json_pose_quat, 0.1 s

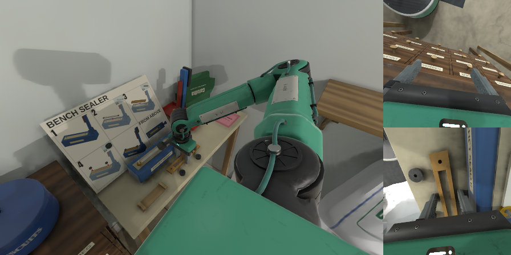R 400 -441 13, -1 0 -100, 100 -9 -1, 46. L 396 420 148, 0 0 -100, 0 100 0, 110. Base. Head -56 43. Camera 109 -69 629, 40 -61 -68, -83 -56 1
{"right": {"position": [0.400, -0.441, 0.013], "rotation": [0.002, -0.739, -0.674, 0.003], "gripper": 0.046}, "left": {"position": [0.396, 0.420, 0.148], "rotation": [0.002, 0.000, -1.000, 0.000], "gripper": 0.110}, "base": [0.000, 0.000, 0.000], "head": [-0.979, 0.744]}

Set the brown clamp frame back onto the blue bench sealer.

{"right": {"position": [0.400, -0.441, 0.012], "rotation": [0.001, -0.739, -0.674, 0.003]}, "left": {"rotation": [0.003, 0.000, -1.000, 0.001]}, "head": [-0.977, 0.745]}
